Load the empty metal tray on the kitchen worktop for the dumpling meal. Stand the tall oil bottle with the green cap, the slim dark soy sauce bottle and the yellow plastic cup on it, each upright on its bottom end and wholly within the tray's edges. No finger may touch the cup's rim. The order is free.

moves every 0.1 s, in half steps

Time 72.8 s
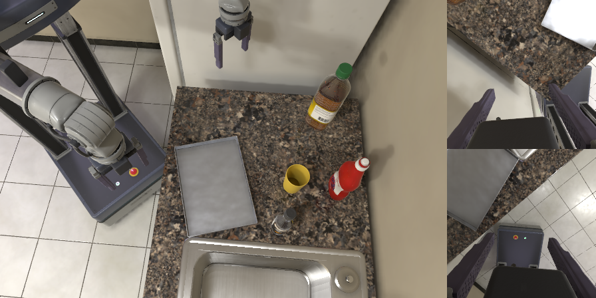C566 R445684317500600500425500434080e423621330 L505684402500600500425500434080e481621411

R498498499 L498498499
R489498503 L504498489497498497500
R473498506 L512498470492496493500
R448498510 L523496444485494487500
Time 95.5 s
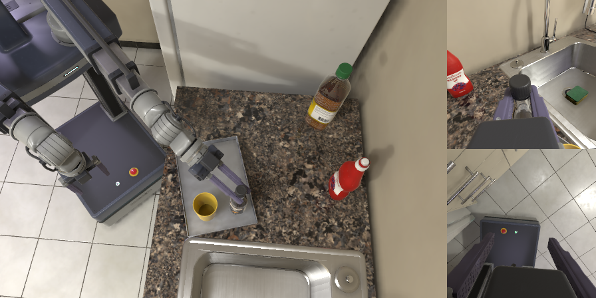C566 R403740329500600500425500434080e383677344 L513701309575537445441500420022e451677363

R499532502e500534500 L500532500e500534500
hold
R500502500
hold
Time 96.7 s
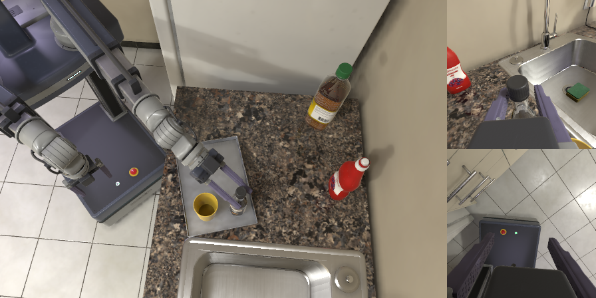C566 R403744329500600500425500434080e383681344 L514705309575537445441500420038e451681363

hold
hold
hold
hold
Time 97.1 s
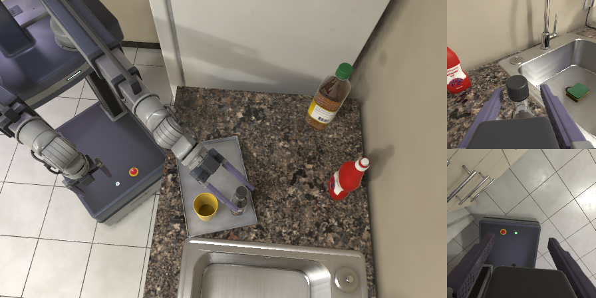C566 R403744329500600500425500434080e383681344 L514705309575537445441500420056e451681363

R500498500
R500490500e498492499 L498490499e498492499
R500476500e498478499 L498476499e498478499
R498460499e498462499 L500460500e498462499
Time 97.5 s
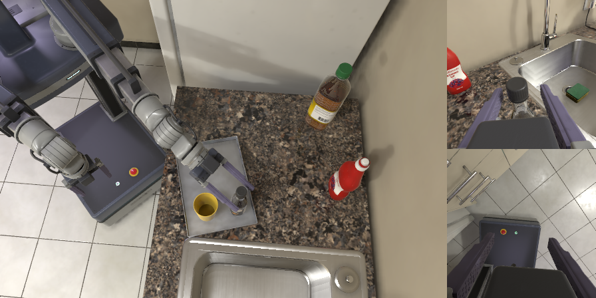C566 R403743329500600500425500434080e383680344 L514704309575537445441500420056e451680363

R497446501e498454499 L499446502e497454501
R499436502e498450499 L499436502e497450503
R500436500e500450500 L499436502e497450501
R500434500e500450500 L500438500e498450499
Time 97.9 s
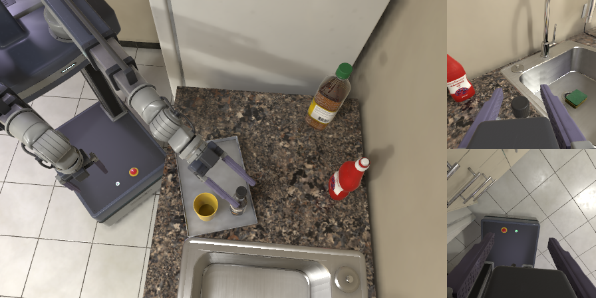C566 R403733329500600500425500434080e383670344 L513693309575536445441500420056e450670363

R500434500e500450500 L500440500e498450499
R500436500e500450500 L500442500e498450499
R500436500e500450500 L498444499e498450499
R500436500e498450499 L498446499e499450497
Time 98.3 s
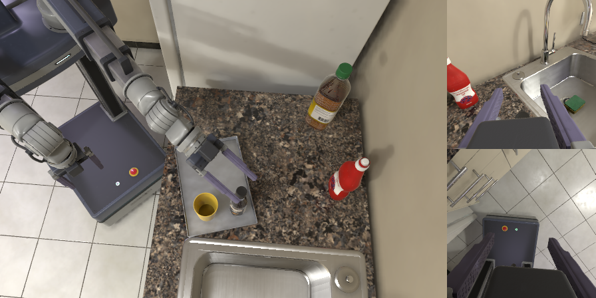C566 R403723329500600500425500434080e383660344 L514683309575536445441500420056e450660363

R500436500e498450499 L500444500e498450499
R500434500e498450499 L500442500e500450500
R499440502e498450499 L500446500e500450500
R497448501e498450499 L500456500e501450498
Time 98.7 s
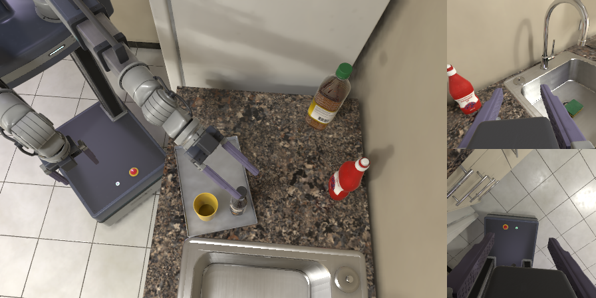C566 R403714329500600500425500434080e383650344 L514674309575536445441500420056e450650363

R498464499e498464499 L500470500e501464498
hold
R500498500
hold
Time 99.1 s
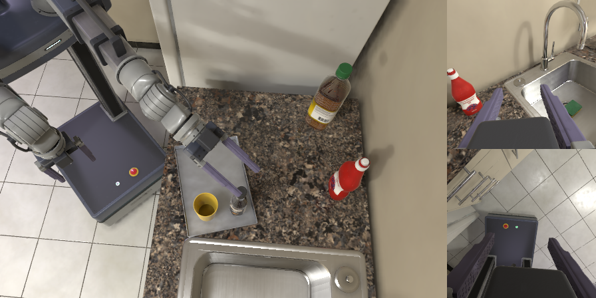C566 R403709329500600500425500434080e383646344 L514669309575537445441500420056e451646363

hold
hold
L509500516502492501524
R500498500 L523502531502484501500
L538506551503476503500
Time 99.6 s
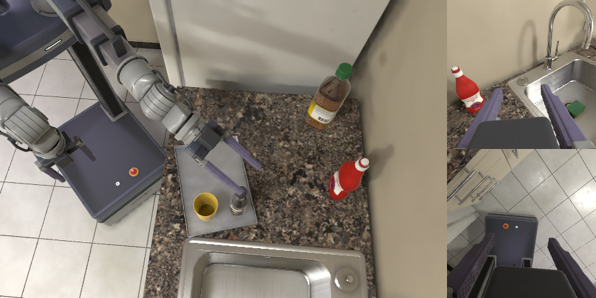C566 R403709329500600500425500434080e383646344 L515670311577538449444500417062e451646363

L549508563503470505500
L558510574503464505500
L562510580503460505500
L561512582502460507500
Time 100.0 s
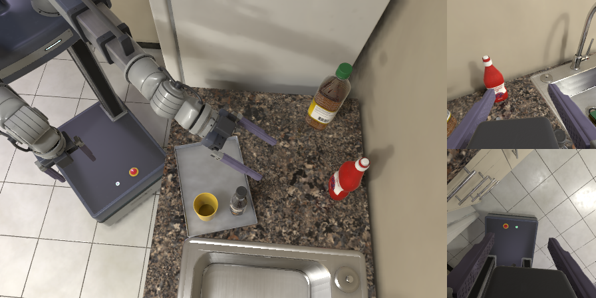C566 R403709329500600500425500434080e383646344 L526672324585541467464500407080e456646364

L561512582502458507500
L559512581502458507500
L558510578502460507500
L556512578502460507500
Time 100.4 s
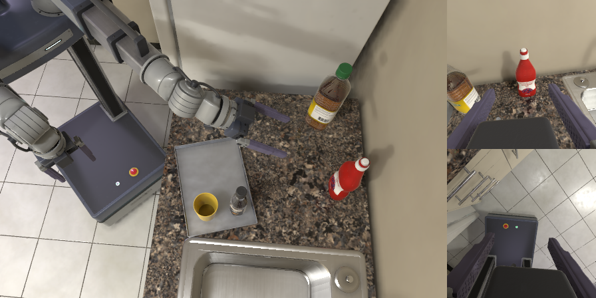C566 R403709329500600500425500434080e383646344 L536674338588545488487500401080e464646363

L556512578500460506500
L556512578500458506500
L556512578500460506500
L555512575499460508500
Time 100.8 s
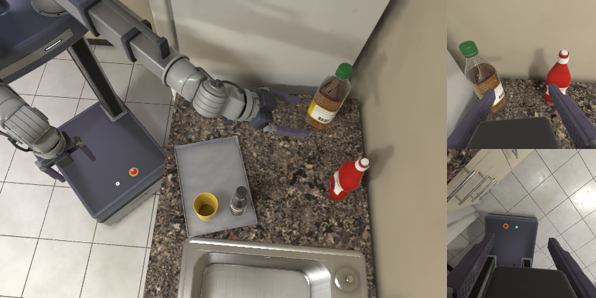C566 R403709329500600500425500434080e383646344 L547677353586549511513500401080e476646363

L555512575497460508500
L555510575497458508500
L554510573498460506500
L549510567498462506500
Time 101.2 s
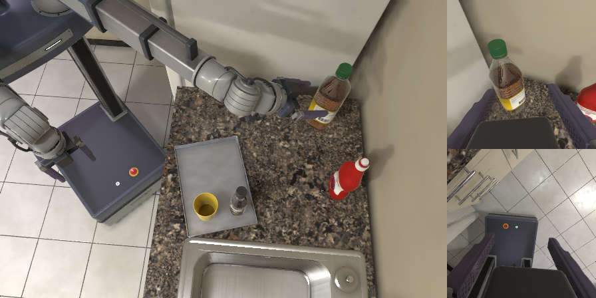C566 R403709329500600500425500434080e383646344 L559680369577554535542500409080e491646362

L542508558498468506500
L534506545499474504500
L523504533499482504500
L513500517497490501500
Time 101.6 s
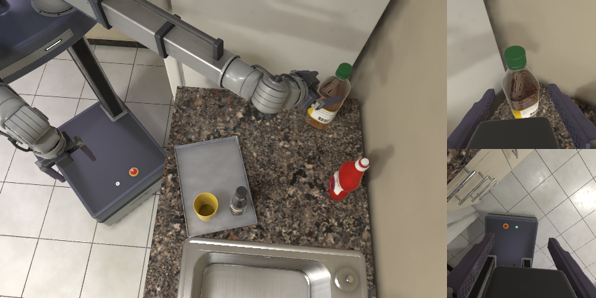C566 R403709329500600500424500434080e383646344 L566682379567557548558500418080e503646363

hold
hold
hold
L509498509502500501480
L522498518
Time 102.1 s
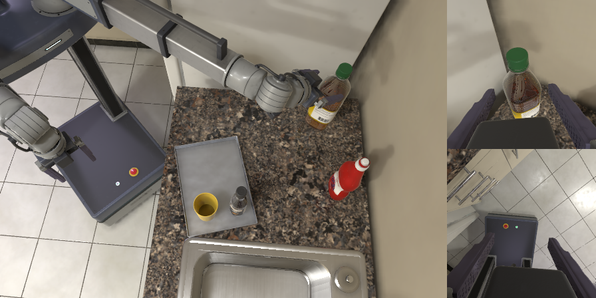C566 R403709329500600500425500434080e383646344 L567682380567557548559500419080e505646363

L538498532
L547498537
L550496540
L547496537
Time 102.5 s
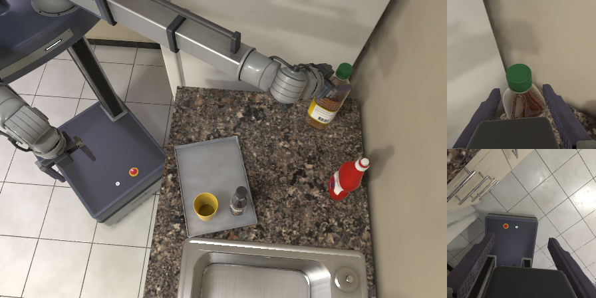C566 R403709329500600500425500434080e383646344 L575682385566557549559500419063e512646369

L537496529
L528496522
L515496513
hold
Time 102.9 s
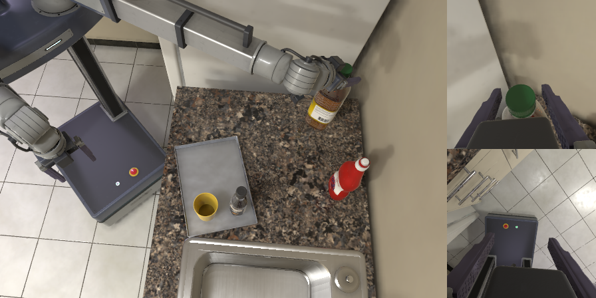C566 R403709329500600500424500434080e383646344 L582682391566557549559500419060e518646372

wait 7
L498496499500500500460
L498496499500500500460
L498496499500500500460
hold
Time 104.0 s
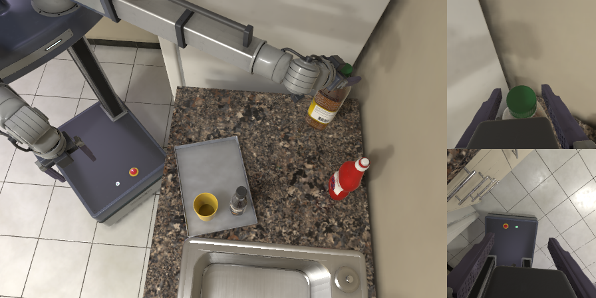C566 R403709329500600500425500434080e383646344 L582681391567556549559500419055e518646372

hold
L498498499500500500460
L498498499500500500460
hold
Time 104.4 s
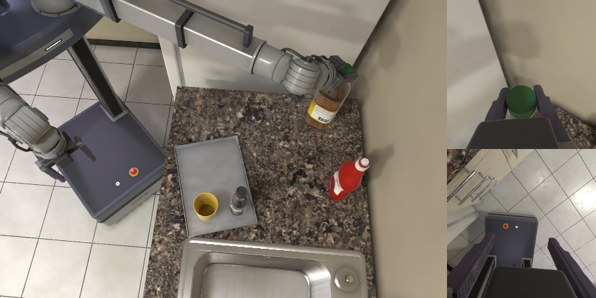C566 R403709329500600500425500434080e383646344 L582681391567556549559500419036e518646372

hold
hold
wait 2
R498494499 L498492499
R498480499e500482500 L498480499e500482500
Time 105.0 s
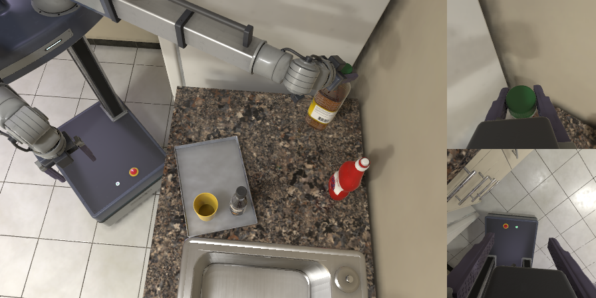C566 R403708329500600500425500434080e383646344 L582681391567557549559500419036e518646372

R498462499e500464500 L498462499e500464500
R497450501e500452500 L497446501e500452500
R497450501e500454500 L496444501e498454499
R497464501e500468500 L496458501e500468500
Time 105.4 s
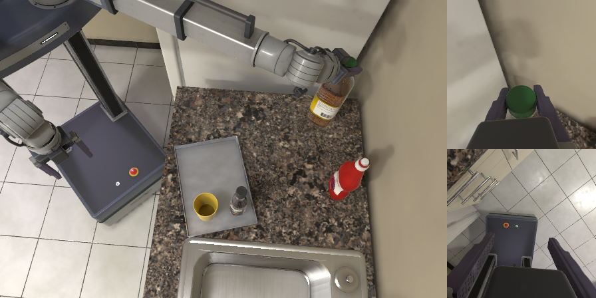C566 R403701329500600500424500434080e383638344 L582674391566556549559501419036e518638372

hold
hold
hold
hold
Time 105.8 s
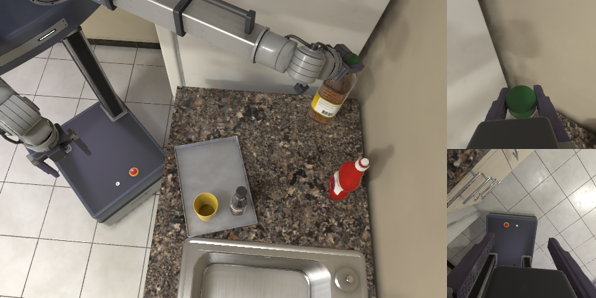C566 R404699329500600500424500434080e383636344 L582672391567556549559501419036e518636372

L484496491498504499500
L473496480497508501500
L458496469497512501500
L448496460499516502500
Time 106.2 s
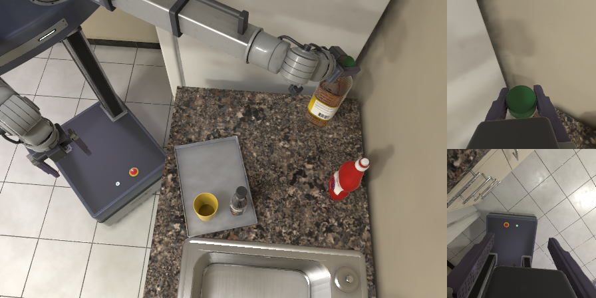C566 R404699330500600500425500434080e383636344 L579672388569556546555500417036e513636372

L436496451500520500500
L428496444499524502500
L419496439498528499500
L417496439497528501500
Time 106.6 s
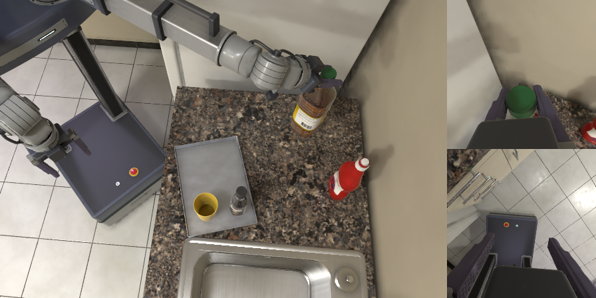C566 R404699329500600500425500434080e383636344 L566672378575557535542500409036e498636370

L415494438500528500500
L417494439500528500500
L415496440499528502500
L416496441499530502500
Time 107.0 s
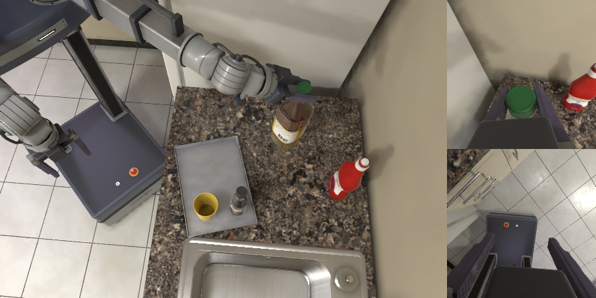C566 R404699329500600500425500434080e383636344 L551672366580556520525500403036e480636369

L415496440499530502500
L414496442499530502500
L414496442499530502500
L414496442500530500500
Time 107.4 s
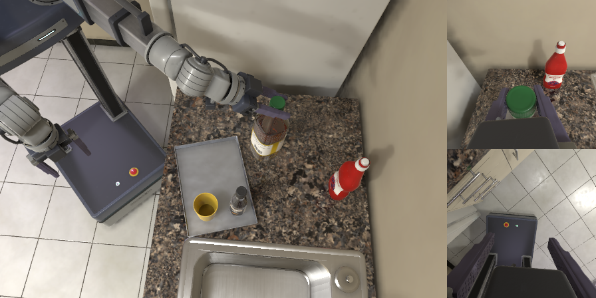C566 R403699329500600500425500434080e383636344 L535672355582556504505500400036e464636369

L413496439499530502500
L413496439499530502500
L415496440499530502500
L420496444500528500500
